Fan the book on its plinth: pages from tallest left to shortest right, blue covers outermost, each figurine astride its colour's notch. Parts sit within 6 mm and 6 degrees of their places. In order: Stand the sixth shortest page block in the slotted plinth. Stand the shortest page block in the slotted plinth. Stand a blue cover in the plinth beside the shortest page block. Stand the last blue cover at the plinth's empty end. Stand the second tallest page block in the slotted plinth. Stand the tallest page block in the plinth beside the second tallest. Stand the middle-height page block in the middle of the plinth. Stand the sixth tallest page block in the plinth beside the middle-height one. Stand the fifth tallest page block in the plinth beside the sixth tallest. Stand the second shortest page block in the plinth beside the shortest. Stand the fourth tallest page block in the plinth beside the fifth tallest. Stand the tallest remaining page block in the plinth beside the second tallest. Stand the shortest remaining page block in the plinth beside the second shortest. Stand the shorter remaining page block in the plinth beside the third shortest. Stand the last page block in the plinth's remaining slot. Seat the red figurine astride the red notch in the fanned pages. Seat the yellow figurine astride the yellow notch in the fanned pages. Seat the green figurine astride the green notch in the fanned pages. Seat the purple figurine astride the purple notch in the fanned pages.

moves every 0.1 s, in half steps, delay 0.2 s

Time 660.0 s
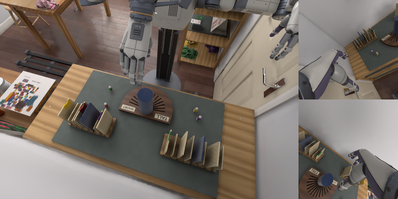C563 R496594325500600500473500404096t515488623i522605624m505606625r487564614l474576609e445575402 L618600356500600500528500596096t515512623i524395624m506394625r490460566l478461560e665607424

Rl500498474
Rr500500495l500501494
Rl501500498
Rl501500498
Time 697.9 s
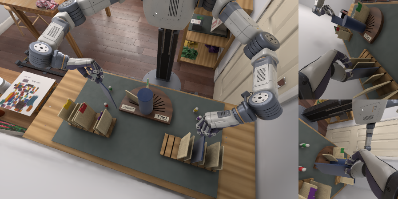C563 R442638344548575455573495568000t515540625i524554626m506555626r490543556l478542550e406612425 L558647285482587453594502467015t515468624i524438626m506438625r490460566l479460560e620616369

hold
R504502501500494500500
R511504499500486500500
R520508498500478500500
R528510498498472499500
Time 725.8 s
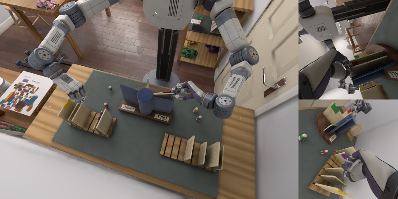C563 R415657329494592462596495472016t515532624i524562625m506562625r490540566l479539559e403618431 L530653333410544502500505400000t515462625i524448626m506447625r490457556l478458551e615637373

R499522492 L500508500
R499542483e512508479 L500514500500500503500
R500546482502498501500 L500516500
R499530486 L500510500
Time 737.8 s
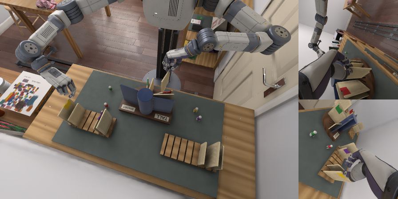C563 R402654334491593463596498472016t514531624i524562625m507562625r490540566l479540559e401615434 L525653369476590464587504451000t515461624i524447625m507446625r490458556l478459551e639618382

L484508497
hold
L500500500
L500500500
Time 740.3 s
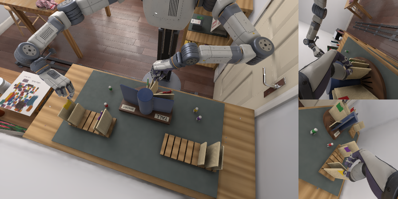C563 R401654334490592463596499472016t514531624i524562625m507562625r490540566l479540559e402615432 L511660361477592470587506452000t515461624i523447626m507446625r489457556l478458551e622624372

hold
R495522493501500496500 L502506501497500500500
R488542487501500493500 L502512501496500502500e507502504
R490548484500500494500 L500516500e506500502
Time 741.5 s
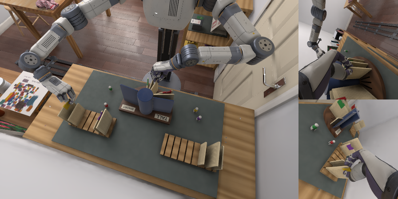C563 R399663331494593463596495472016t514531624i524562625m507562625r490540566l479540559e406619427 L511663361476592468587506452000t515461624i523447626m507446625r489457556l478458551e623625372

Rt500505500i500495500m500494500 Lt500505500i500495500m501495500
Rt500503500i500495500m500497500 Lt500506500i499491499m500494500r500502503l501502502
R500500500t500504498i499499499m499497498 Lt500503500i500494499m500496500r500501503l500501503
Rt501511496i499496498m499495497r500500498l500500499 Li500497500m499498500r500502506l501502506
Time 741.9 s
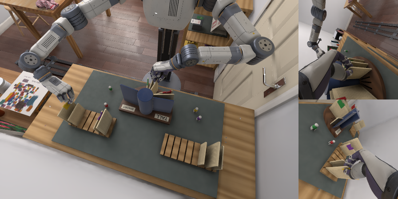C563 R399663331494593463596495472002t515537625i524555626m507555626r490540566l479540559e406619427 L511663361476592468587506452006t515465624i524444626m507443625r489457556l478458551e623625372

Rt502518493i498494497m499492495r500500497l500500497 Lr500500504l500501504
Rt502519493i498492497m499491496 Li500501500
R500498500m499491495r500500497 Lr500500502l500500502
R500492500r500500497l501501498e499492502 L503492503r500500502
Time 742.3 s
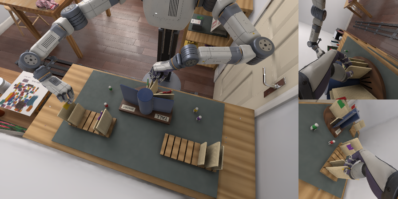C563 R399663331494593463596495472001t515538624i524554625m506554626r490540564l479540558e406619427 L511663361476592468587506452014t515468624i524438626m506439625r490459562l478460556e623625372

R500482500l501501498e497486500 L505480507l501500502
R500470500r500500497l501501498e496480502 L509466511r500500502
R500460503l500500498 L515456513497498500500t500501500i500499500m500499500l501500501
R504446511500502500500r500501497l500500498 L535456496493498502500
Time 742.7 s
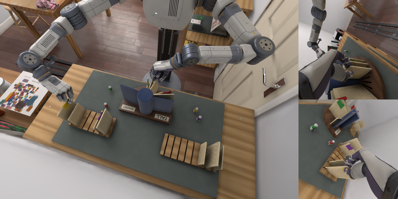C563 R399662331494593463596495472000t515539624i523554625m506554625r490540561l479540555e406618427 L511661361476592468587506452013t515468624i523439625m506439625r490459564l478461558e623624372

R506434521500504500500 L556460471488496505500r500501501
R514418533497508500500r500501498l500501498 L572472449484494507500
R522406542497508500500 L580484434484494507500
R534402547499508502500 L582496425483494504500
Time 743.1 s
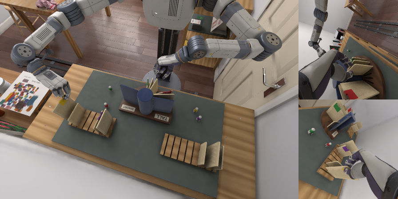C563 R399652332493593463596495471000t515539624i523554625m506554625r490541558l479541553e403613430 L518652360475590463588505453015t515469624i523438625m506438625r490459565l479461559e630620375

R545410549500508500500r499501499e472468560 L579502420483494504500
R563426546500508500500e476472556 L573512417485496505500
R576438543498508499500e481480547 L571518413485496505500
R591446538498506499500e488482532 L567524412485494505500
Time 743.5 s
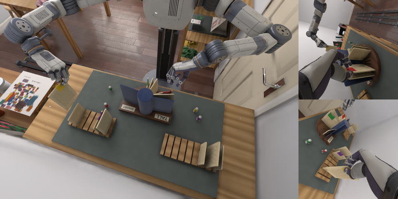C563 R406633341490592462594496465000t515539624i523554625m506554625r490541557l479541552e396608442 L534650345473584452590503456015t515469624i523438625m506438625r490460566l479461559e642618385

R598454536500506500500 L564526412485494505500
R603462533500504500500 L559530411485494505500
R604468528500504500500 L558532410483494504500
R604472526498504499500 L556534409483494504500
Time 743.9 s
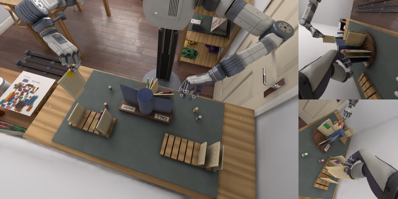C563 R423621350488592462592496461000t515539624i523554625m506554625r490542556l478542551e393604450 L547654327472577443591503459015t515469624i523438625m506438625r490460566l479461559e647619391

R607476525498504499500e505480488 L555536408483496504500e490518494
R609478527500504500500 L552538408485496505500
R610480525500504500500 L548538410485494505500
R611484524t501517493m499491496r500501499l500500499 L540538419485494505500
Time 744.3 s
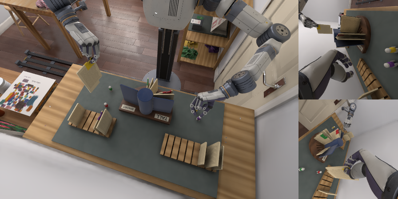C563 R444616356487592462591496458000t515539624i523554625m506554625r490542556l478542551e394601449 L559661309471569434592502462015t515469624i523438625m506438625r490460566l479461559e646623391

R612488522498504499500 L528534430486494504500
R611492521e526470451 L517526449490496502500
R609494519500504500500 L509518465492498501500
R612498519500504500500 L504510483
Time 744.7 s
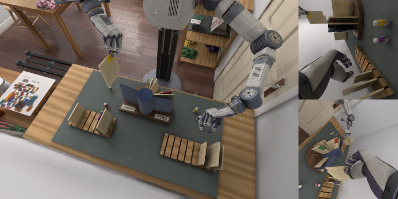C563 R466612361485591462589496455000t515539624i523554625m506554626r490542556l478542551e397597442 L567668292471562427594502465015t515469624i523438625m506438625r490460566l479461559e641630388

R612504516497504500500
R613512515497504500500
R612516511e564470428
R610524507500504500500
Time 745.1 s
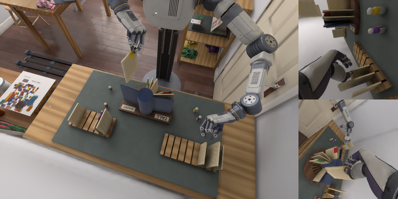C563 R488612364484591462588496453000t515539624i523554625m506554626r490543556l478542551e405590430 L569670287472559424594501466015t515469624i523438625m506438625r490460566l479461559e638633386

R608532503498504499500
R603548499498506499500
R595558496498506499500
R579574496499508502500
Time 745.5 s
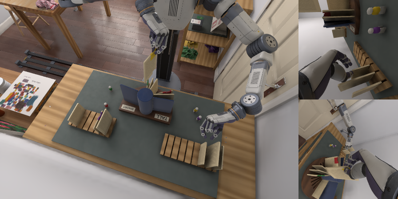C563 R511617366483591462587496450000t515539624i523554625m506554626r490543556l478542551e418586415 L569670287472559424594501466015t515469624i523438625m506438625r490460566l479461559e638633386

R564588496499510502500e565528451
R542600497497512500500e551542462
R521602494497514500500e533550473
R494594492497514500500
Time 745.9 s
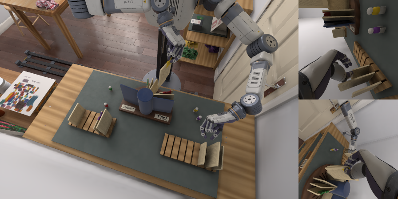C563 R527631366480590462584496446000t515539624i523554625m506554626r490543556l478542551e434589403 L569670287472559424594501466015t515469624i523438625m506438625r490460566l479461559e638633386

R476578488498512499500t500517494
R472556490498508499500
R477536493500506500500
R487516497
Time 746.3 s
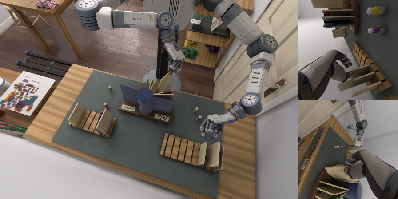C563 R528650364476590463578495438000t515539624i523554625m506554626r490543556l478542551e437599399 L569670287472559424594501466015t515469624i523438625m506438625r490460566l479461559e638633386

hold
hold
hold
hold
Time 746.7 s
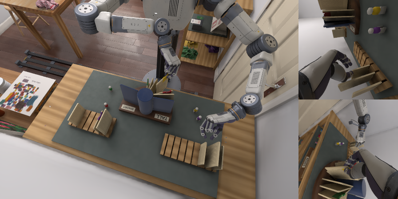C563 R525655363476590464577495436000t514539624i523554625m506554626r490543556l478542551e435603400 L569670287472559424594501466015t515469624i523438625m506438625r490460566l479461559e638633386

R490502494497500503500
R480506486493498505500
R476508482492496506500
R476510485493496505500
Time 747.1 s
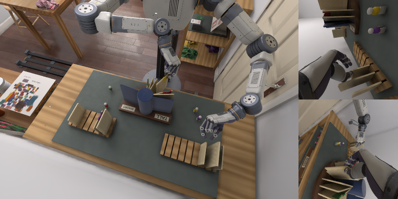C563 R524655362475590463577495436000t514539624i523554625m506554626r490543556l478542551e435603400 L569670287472559424594501466015t515469624i523438625m506438625r490460566l479461559e638633386

R482508487495498503500
R488510492
R495516496499500502500
R500520500e501508498
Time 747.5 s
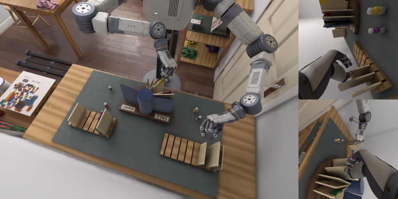C563 R520656359473587459578495438000t514539624i523554625m506554626r490543556l478542551e431604402 L569670287472559424594501466015t515469624i523438625m506438625r490460566l479461559e638633386

R505516504e503504497
R503506505503500497500
R492500494511500491500
R480496480519500484500
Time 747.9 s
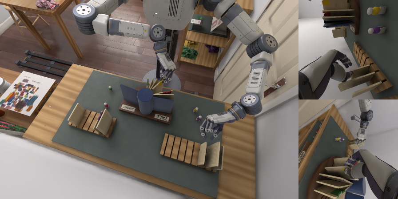C563 R519660359473587458578495438000t514539624i523554625m506554626r490543556l478542551e431605402 L569670287472559424594501466015t515469624i523438625m506438625r490460566l479461559e638633386

R481494479514500486500
hold
hold
R502500501
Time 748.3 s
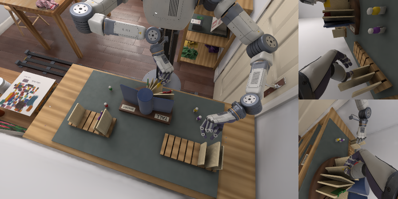C563 R517660356480592466578494438000t514539624i523554625m506554626r490543556l478542551e427605405 L569670287472559424594501466015t515469624i523438625m506438625r490460566l479461559e638633386

hold
hold
hold
hold
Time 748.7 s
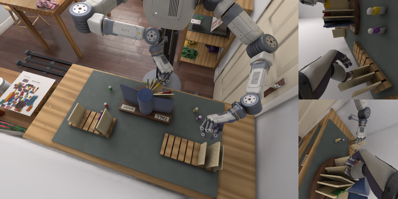C563 R517659356480592466578494438000t514539624i523554625m506554626r490543556l478542551e427605405 L569670287472559424594501466015t515469624i523438625m506438625r490460566l479461559e638633386

R502506501499500502500 L494512482500500503500
R502512501497500503500 L489524464502500504500
R500516500497500503500 L485528461502500504500
R500512497 L488520471e470508480
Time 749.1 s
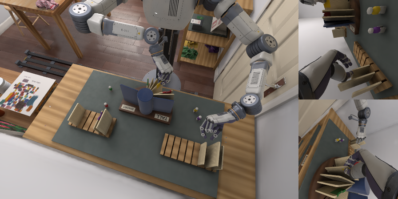C563 R517660356480592466578494438000t514539624i523554625m506554626r490543556l478542551e427606405 L568671286471559424594502466015t515469624i523438625m506438625r490460566l479461559e637633385

R500506500 L493510486
hold
L502500501
Rt500513495i499494497m500493496 Lt500495500i500505500m500505500
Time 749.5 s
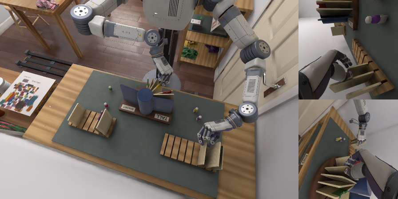C563 R517662356479591465578494438000t514539624i523554625m506554626r490543556l478542551e427607405 L566675280470559425594504465015t515469624i523438625m506438625r490460566l479461559e630636381

Rt500504499i500498499m500497499
Rt500499500i500501500m500501500 Lt500495500i500505500m500505500
Rt500497500i500503500m500503500 Lt500496500i500505500m500505500
Rt500495499i500505500m500505499 Lt500496500i500505500m500505500
